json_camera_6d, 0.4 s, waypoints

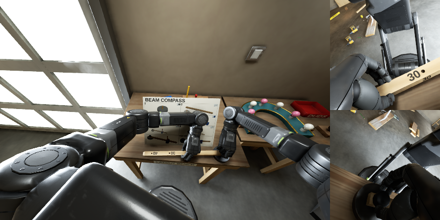R 326 225 606, 1 68 73, -23 71 -66, 25, tips 15 27 124, 23 66 125, 6 67 125, -10 40 64, -21 39 58. L 105 242 620, -27 66 70, 1 -72 69, 18, tips 15 -30 124, 23 -63 125, 5 -63 125, -10 -43 56, -22 -42 51. Base. Head 25 47. Camera 657, 0 -68 -73
{"right": {"position": [0.326, 0.225, 0.606], "rotation": [0.972, 0.166, -0.166, -0.234, 0.714, -0.660], "gripper": 0.025, "thumb": [0.015, 0.027, 0.124], "index": [0.023, 0.066, 0.125], "middle": [0.006, 0.067, 0.125], "ring": [-0.010, 0.040, 0.064], "little": [-0.021, 0.039, 0.058]}, "left": {"position": [0.105, 0.242, 0.620], "rotation": [-0.962, -0.194, -0.195, 0.006, -0.724, 0.689], "gripper": 0.018, "thumb": [0.015, -0.030, 0.124], "index": [0.023, -0.063, 0.125], "middle": [0.005, -0.063, 0.125], "ring": [-0.010, -0.043, 0.056], "little": [-0.022, -0.042, 0.051]}, "base": [0.000, 0.000, 0.000], "head": [0.436, 0.821]}

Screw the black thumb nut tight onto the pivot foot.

{"right": {"position": [0.326, 0.226, 0.605], "rotation": [0.523, 0.624, -0.581, -0.852, 0.393, -0.345], "gripper": 0.009, "thumb": [0.018, 0.049, 0.117], "index": [0.022, 0.056, 0.122], "middle": [0.006, 0.056, 0.120], "ring": [-0.010, 0.040, 0.061], "little": [-0.020, 0.039, 0.055]}, "left": {"position": [0.105, 0.242, 0.619], "rotation": [-0.961, -0.195, -0.196, 0.006, -0.725, 0.689], "gripper": 0.004, "thumb": [0.017, -0.054, 0.115], "index": [0.022, -0.051, 0.120], "middle": [0.005, -0.052, 0.121], "ring": [-0.011, -0.042, 0.056], "little": [-0.022, -0.042, 0.051]}, "base": [0.000, 0.000, 0.000], "head": [0.436, 0.821]}
